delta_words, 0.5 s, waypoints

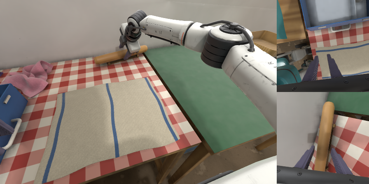R -83 332 653, -31 75 58, 36 66 -66, 60. L -265 228 99, 0 100 0, -26 0 97, 31. Base. Head -19 45. Camera 391, 0 71 71, 100 0 0

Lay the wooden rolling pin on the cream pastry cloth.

R left 8 down 18 away 14 L right 0 B500500500
